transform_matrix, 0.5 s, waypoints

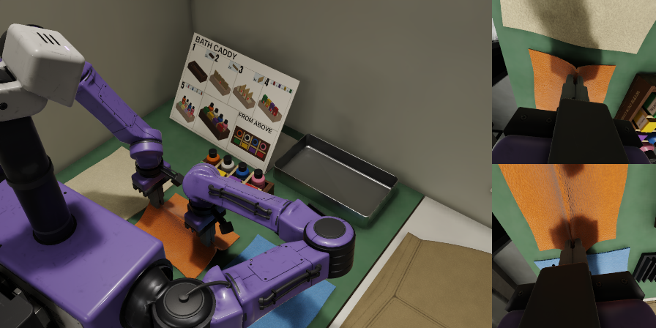R 377 -41 63, 0 0 -100, 99 -13 0, 5. L 403 149 64, 0 0 -100, 99 -13 0, 5. Base. Camera -187 -530 1062, 59 39 -70, 55 -84 0
right matrix: 0.131 0.991 -0.003 0.377 0.991 -0.131 0.000 -0.041 0.000 -0.003 -1.000 0.063; gripper: 0.005
left matrix: 0.129 0.992 -0.003 0.403 0.992 -0.129 0.001 0.149 0.001 -0.003 -1.000 0.064; gripper: 0.005
base: 0.000 0.000 0.000

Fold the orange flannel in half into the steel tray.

right matrix: 0.125 0.992 0.001 0.377 0.992 -0.125 -0.003 -0.041 -0.003 0.001 -1.000 0.077; gripper: 0.004
left matrix: 0.118 0.993 0.006 0.403 0.993 -0.118 -0.003 0.149 -0.002 0.006 -1.000 0.078; gripper: 0.003
